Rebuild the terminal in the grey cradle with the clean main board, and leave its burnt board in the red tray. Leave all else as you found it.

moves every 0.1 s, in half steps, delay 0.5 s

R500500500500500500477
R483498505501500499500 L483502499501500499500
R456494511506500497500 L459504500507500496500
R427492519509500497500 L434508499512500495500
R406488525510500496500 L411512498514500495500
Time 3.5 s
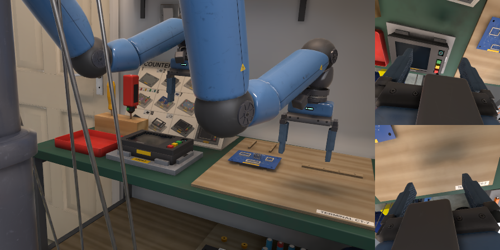C514 R574562441500600500591500458094e518525388 L502546505500600500591500458094e445511454

R396488529512500495500 L400514500516500494500
R393488529513500493500 L400514500514500492500
R396488529513500493500 L401514499513500493500
R397490527513500496500 L401516499510500496500
R410492526511500498500 L400516498507500499500
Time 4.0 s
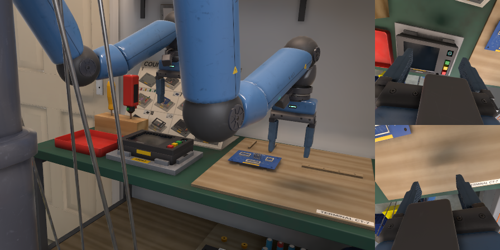C514 R562561445502600504591500457071e513526384 L491547505503600506591500458094e438516450

R428494520509500497500 L398514496
R454494512 L398514496
R481498506 L400516498
R497500503501500501500 L401516496
L401514496
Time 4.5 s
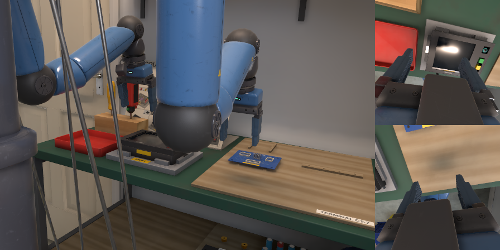C514 R534558452508598515590499457071e504527373 L463551505509598518590499457094e418525435

L412512497
L432510497
L459506497
L484502501
hold
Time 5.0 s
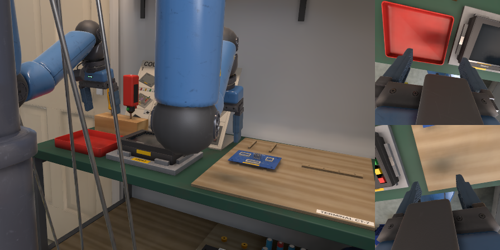C514 R526557455509598519590500457071e503527371 L435555503509598519590500457094e407527423

hold
L501500499
B495500498
B483500495
B472500492
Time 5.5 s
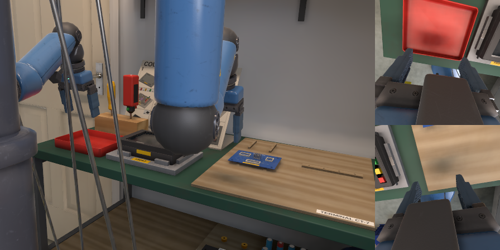C514 R526557455509598519590500457071e503527371 L423557503509598519590500457094e406527418

B471500491
B481500494
hold
hold
hold
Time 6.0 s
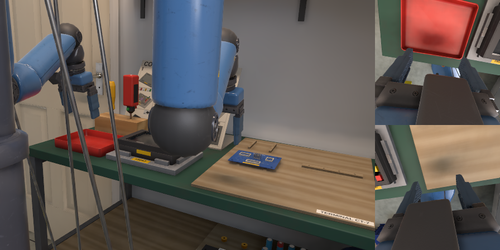C514 R525558451509598518590500456071e502527367 L423558500509598518590500456094e405527415

hold
hold
hold
hold
hold
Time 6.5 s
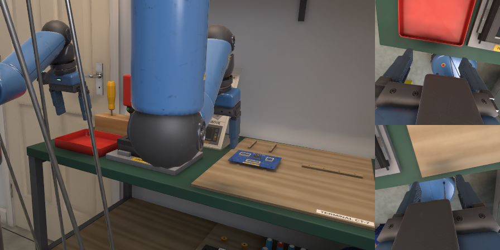C514 R522557442509598519589500455071e498527359 L421557493509598519589500455094e402527408

hold
hold
R501494501 L501494501
R499478496e500482500 L500478497e500482500
R499464496e500464500 L499464496e500464500
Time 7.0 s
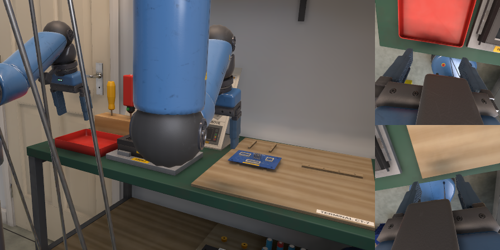C514 R522557441509598519589500455071e498527359 L421557492509598519589500455094e402527409

R497462497e499456499 L497460497e500456497
R500470500e499464499 L499470499e500464497
R501484501e500482500 L501486501e500482500
hold
hold
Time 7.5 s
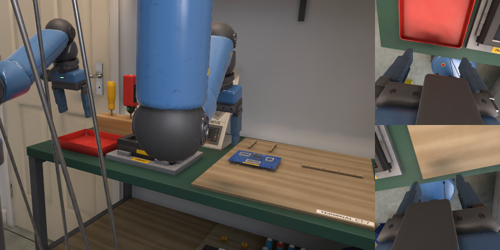C514 R523554443509598519589500455071e498526359 L421554493509598519589500455094e402526409

hold
hold
L499498499 E501500
E513497
E537493
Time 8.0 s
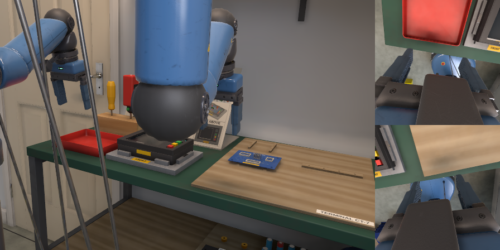C514 R523549443509598518589500455071e498519359 L421549493509598518589500455094e402519408

E561488
E568487
E553490
hold
hold
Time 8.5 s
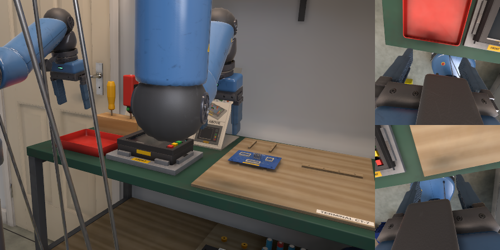C514 R523549442509598519589500455071e498519359 L421549493509598519589500455094e402519408

hold
hold
hold
hold
R485506523496500502500 L526506503496500502460
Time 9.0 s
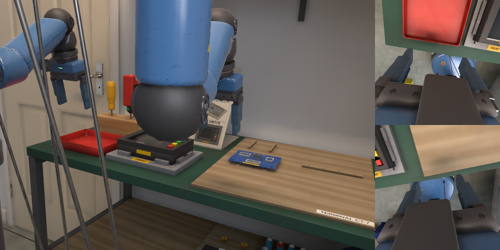C514 R523549442509598519589500455071e498519359 L421549493509598519589500455094e402519408

R467514550495500503500 L555514506495500503460
R455522571491500504500 L580520512491500504460
R449526586489500505500 L594526514489500505500
R444526593487500506500 L601528514489500505460
R443524591488500508500 L603526514488500504460
R443524587488500508500 L597526512487500504460
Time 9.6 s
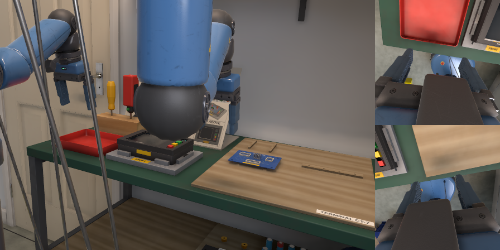C514 R520550446508598517589500455071e499519361 L425550493508598517589500455094e402519410

R446526580488500508500 L591526508487500504460
R457526566492500506500 L572526506490500503472
R467526550495500503500 L555526506494500501500
R477530534 L538528504
R485532523 L526530503
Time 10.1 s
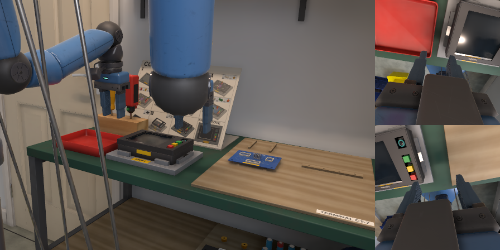C514 R506557469503600506589500455071e500516385 L451557497503600507590501455035e410518424

R492520511 L512520501
L504504500
hold
hold
hold
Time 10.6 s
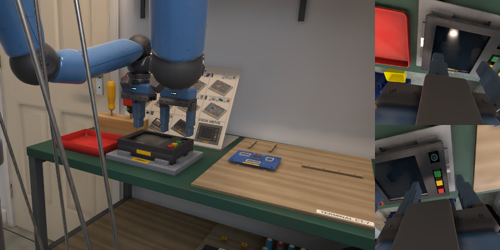C514 R496565484501600499589499455071e498508404 L467565499500600500590500456000e420514434

hold
R500514500 L498516501
R500528500501498502500 L498532501
R500528500 L499532498
R502518499 L500522500
R500508500 L500512500
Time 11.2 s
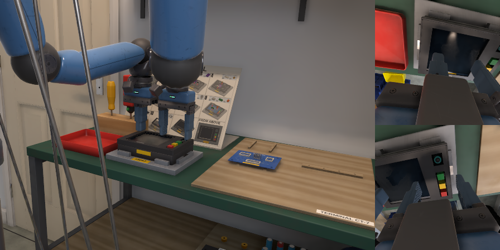C514 R495567485500600500589500455071e498508405 L468567499500600500590500456000e421513435

hold
hold
R501500502500500500460
R500500500500500500460
R500500500500500500460
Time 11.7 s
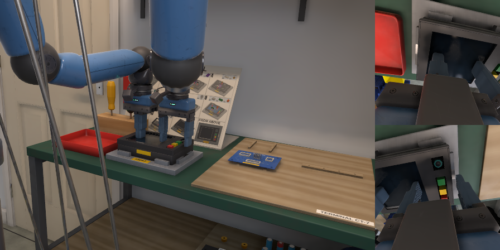C514 R496572485500600500590500456071e498508405 L468573499500600500590500455000e420513435

hold
R501500502500500500460
R501500502500500500490
R501500502500500500490
R501500502500500500490
